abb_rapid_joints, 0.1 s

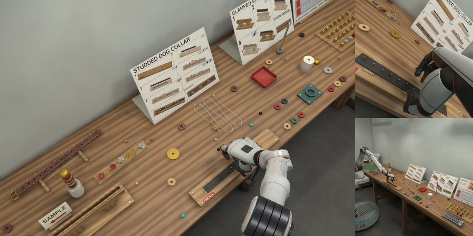R joints 70 26 110 48 51 -127, 388 -462 43, 8 -1 -100, 100 -5 8, 26, tips 24 34 155, 24 100 157, 9 62 105, -14 57 94, -30 56 85. Torso joints 513. Base. Camera 113 120 1361, 39 -36 -85, -68 -73 0
MoveAbsJ [69.7,26.3,109.9,48.1,50.7,-127.1], vmax, fine, tool0;
g_MoveTo 26.3;
Set_thumb [23.6,33.5,155.0];
Set_index [23.6,100.0,156.8];
Set_middle [9.1,62.2,105.4];
Set_ring [-13.8,57.2,93.6];
Set_little [-30.1,55.7,84.8];
Set_torso [512.6];
Set_base [0.0,0.0,0.0];

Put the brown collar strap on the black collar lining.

MoveAbsJ [69.9,26.2,109.7,47.4,51.1,-126.6], vmax, fine, tool0;
g_MoveTo 26.1;
Set_thumb [23.6,33.6,155.0];
Set_index [23.6,100.1,156.7];
Set_middle [9.1,61.9,105.1];
Set_ring [-13.9,57.2,93.6];
Set_little [-30.5,55.8,84.2];
Set_base [-0.2,0.0,0.0];
